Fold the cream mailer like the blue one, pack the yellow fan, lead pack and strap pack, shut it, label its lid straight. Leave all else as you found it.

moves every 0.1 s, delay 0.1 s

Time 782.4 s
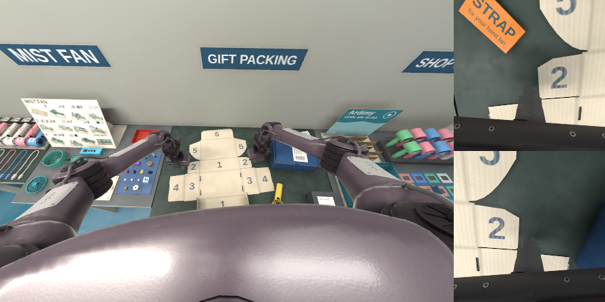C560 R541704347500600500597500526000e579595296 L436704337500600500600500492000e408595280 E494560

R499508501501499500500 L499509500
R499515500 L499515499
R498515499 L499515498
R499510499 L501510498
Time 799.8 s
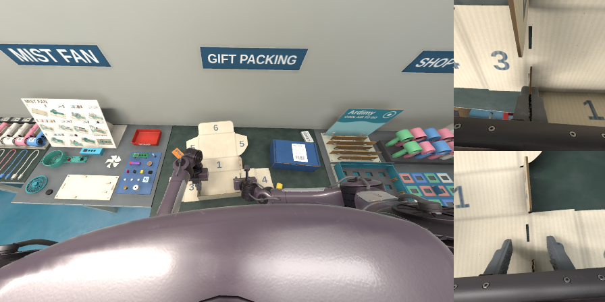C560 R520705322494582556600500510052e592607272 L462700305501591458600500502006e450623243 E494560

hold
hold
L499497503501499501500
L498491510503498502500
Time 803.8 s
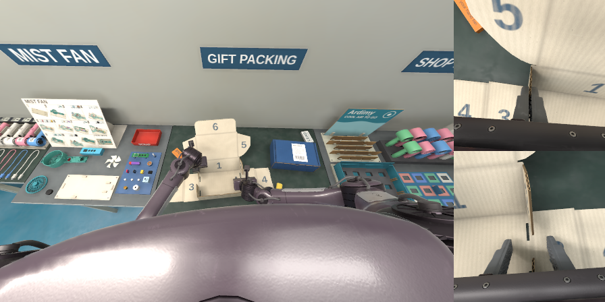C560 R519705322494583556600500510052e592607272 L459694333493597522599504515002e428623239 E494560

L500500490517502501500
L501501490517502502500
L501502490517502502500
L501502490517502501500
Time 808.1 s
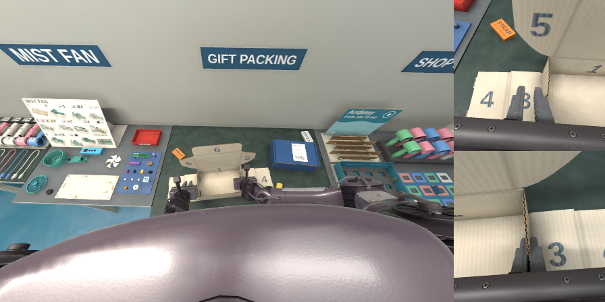C560 R520705323494583556599500510002e593607273 L447686310495577563600502506014e390603225 E494560

L465503499483503500500
L466506498483503500500e484482505
L465508498482503500500e491490508
L464508499482503499500
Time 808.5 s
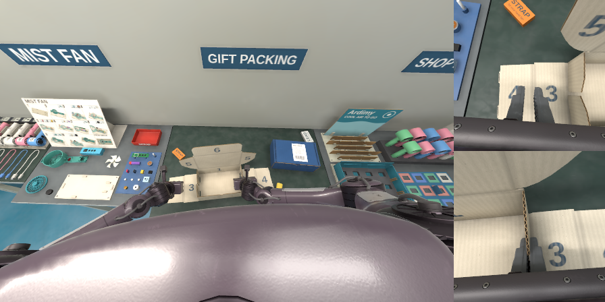C560 R520705323494582556599500510002e593607273 L434687310497589545600503501014e383595226 E494560

L466509499482503499500
L468511499482503500500
L473516498482503500500
L479520497482503499500
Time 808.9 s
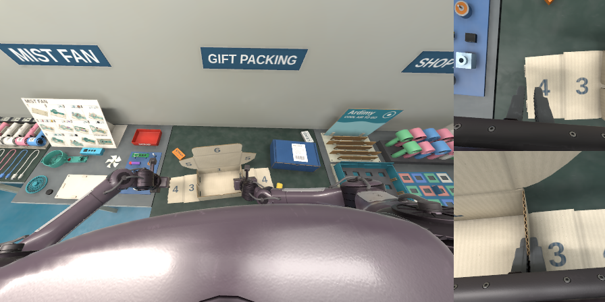C560 R520705323494583556599500510002e593607272 L418692310498598520600502497014e384596231 E494560

L486520498485503499500
L492517498489502500500
L497510498494501500500
hold
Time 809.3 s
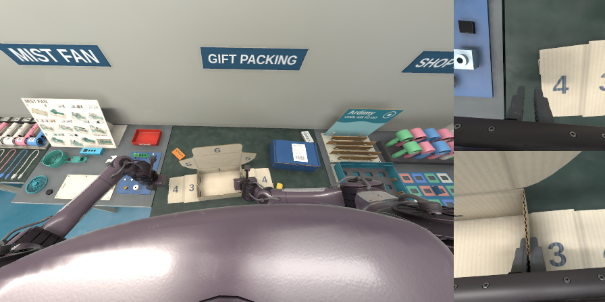C560 R520705322494582556599500510002e593607272 L412700309500600500600500493014e389602241 E494560

hold
hold
L501508499500500501486
L501516498
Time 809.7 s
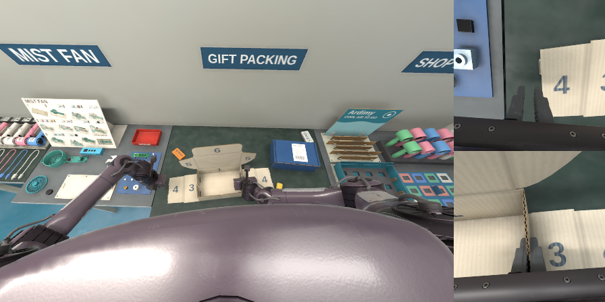C560 R520705323494582556599500510002e593607272 L412702309500600500600500493014e391603243 E494560

L502520497
L502519498
L502514499
L502508499
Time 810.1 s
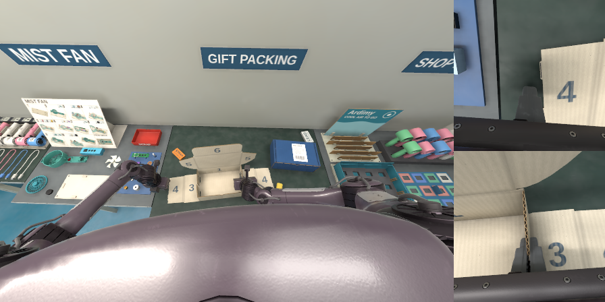C560 R520705323494582556599500510002e593607272 L413709308499600499600501493000e393605243 E494560

L505504500
L508501500
L512501500
L514501501
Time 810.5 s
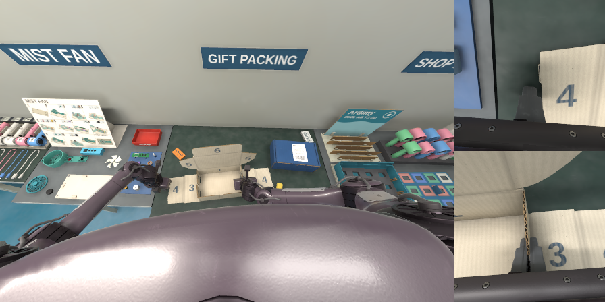C560 R520705323494582556599500511002e593607273 L414711309499600500600501493000e394606244 E494560

L509501500500500499500
hold
hold
L505499500505500498500
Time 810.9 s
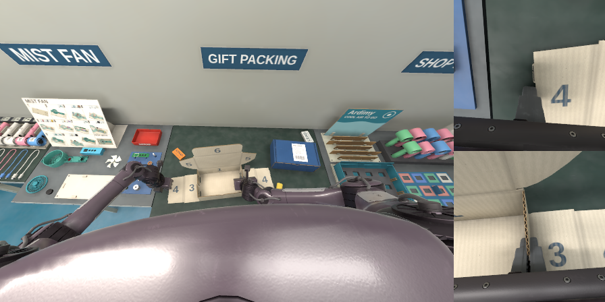C560 R520705323494582556599500510002e593607273 L416711309499600500600501494000e395606244 E494560

L504497500510500497500
L504496499514500495500
L503495499517499494500
L504494499514495494500
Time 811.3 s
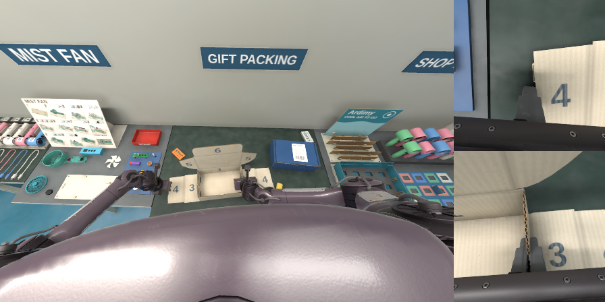C560 R520705322494582557599500511002e593607272 L416710308504598519600497495000e389602233 E494560

L504492499509489494500
L504492499505485495500
L504491498503484495500
L505488500505491492500e493492490
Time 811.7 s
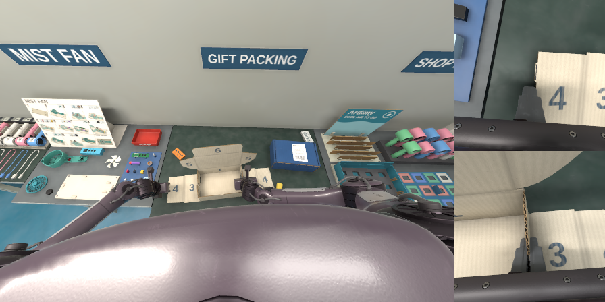C560 R520705323494582556599500510002e593607273 L417707309506596529599490511000e387601228 E494560

L506484502508500490500
L507482502509503488500
L508482502508502486500
L509484502505501485500
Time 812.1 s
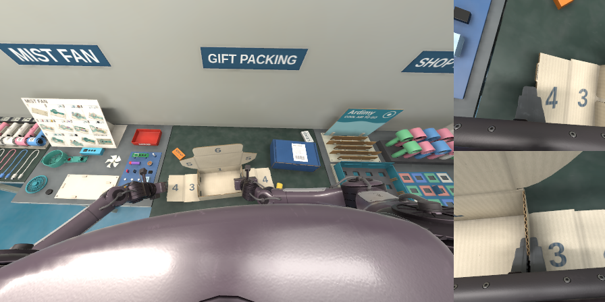C560 R520705323494582556599500510002e593607273 L419700309520590539596473512000e383596224 E494560

L511485501503501485500
L514483501502501485500
R498503500501500500500 L517482501501500484500
L520482501501500485500
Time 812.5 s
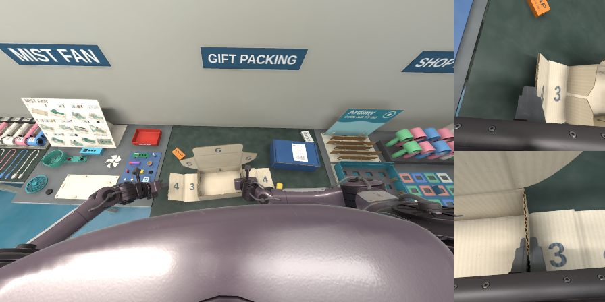C560 R521705323494582557600500510002e593607273 L423693310540581542587452509000e381592222 E494560

L521483502502500487500
R499503500 L514489501501500492500
hold
hold
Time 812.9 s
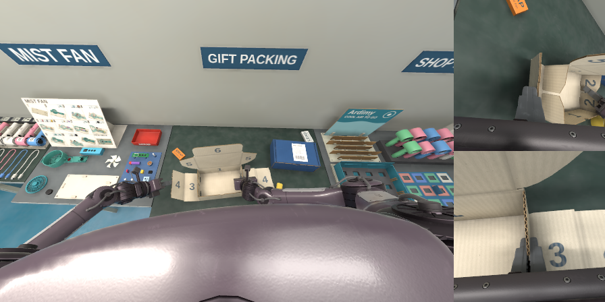C560 R520705323494582557599500510002e593607273 L430687310552573543579439508000e381591221 E494560

hold
hold
hold
hold
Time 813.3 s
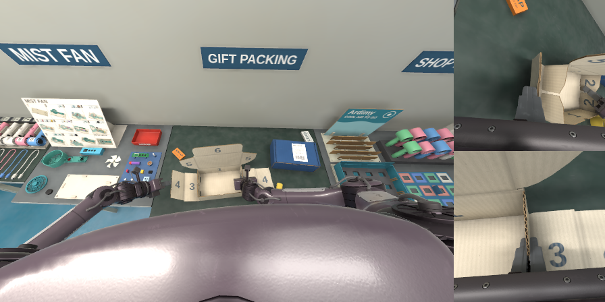C560 R520705323494582557599500510002e593607273 L430687311552573543579439508000e381591221 E494560

hold
hold
hold
hold
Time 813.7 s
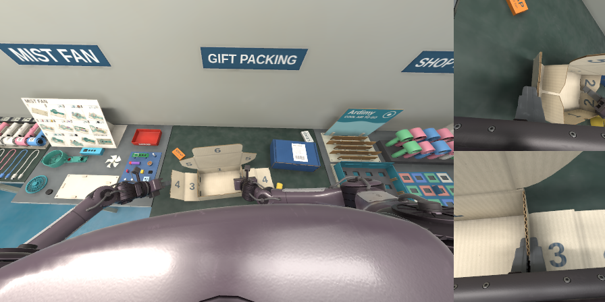C560 R520705323494582557599500510002e593607273 L430687311552573543579439508000e381592221 E494560

L501499500500500500540
L501499499500500500540
L501500499500500500540
L501500500500500500540
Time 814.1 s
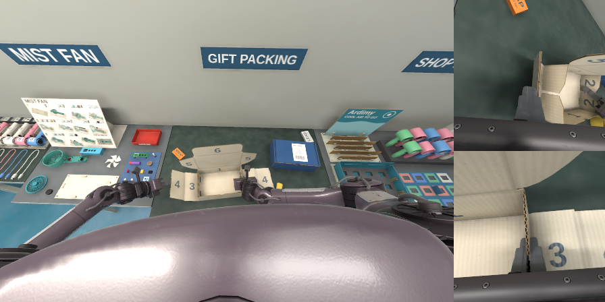C560 R520705323494582557599500510002e593607273 L430687310552573543579439508000e381592221 E494560

L502499500500500500540
L502499499500500500540
L501499499500500500540
L501500500500500500540
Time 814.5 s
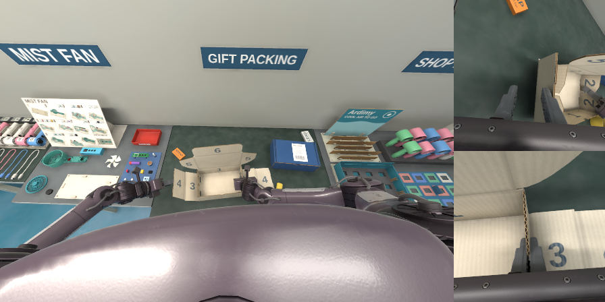C560 R520705323494582557599500510002e593607273 L430687310552573543579439508043e381592221 E494560

L501500500
hold
L502499500501500499500
L510500501501500495500
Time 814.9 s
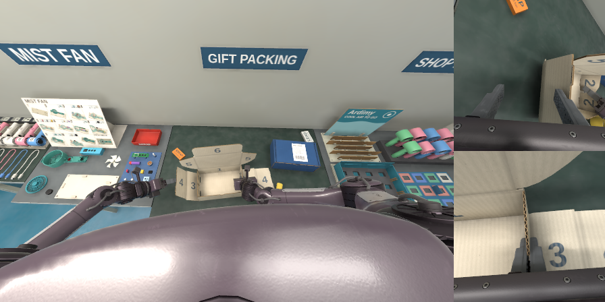C560 R520705323494582557599500510002e593607273 L430687311553573543579439508076e381592221 E494560

L520502502501500490500
L529505502502500485500
L534507503502500483500
L536508503502500485500
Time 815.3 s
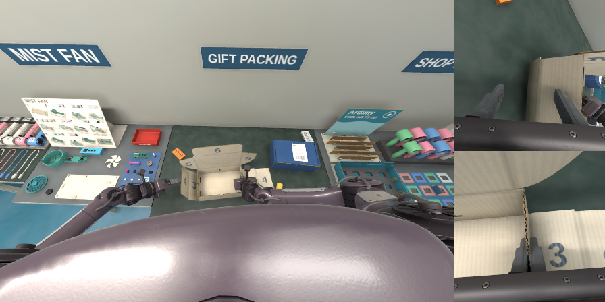C560 R520705323494582557599500510002e593607273 L439689312565562545566425507076e385597222 E494560

L536506504501500488500
L536499503500500495500
L534491503500500503500
L532491503500500508500
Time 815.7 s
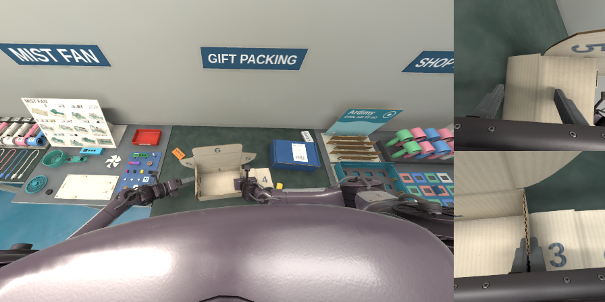C560 R520705323494582557599500510002e593607272 L455690313572552545556417506076e392605224 E494560

L529495502499500509500e504503501
L520497501499500506500
L509499500
hold
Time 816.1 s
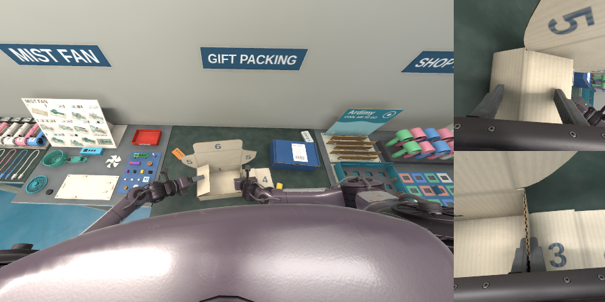C560 R520705323494582557599500510002e593607272 L464688314566559545564423507076e394606223 E494560

hold
L501500499
L501502499500500503472
L500506499499500509500
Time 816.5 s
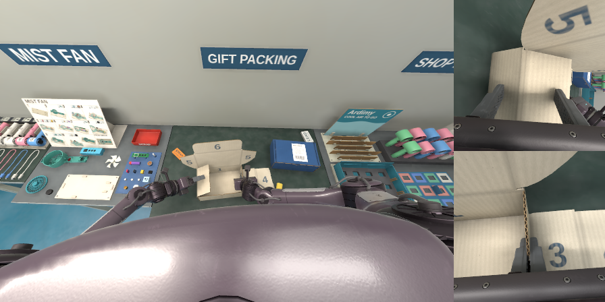C560 R520705323494582557599500510002e593607273 L464688314566560545564424507076e394607223 E494560

L500510499498500514500
L499512499498500517500
L498513500498500518500
L501511500498500517500
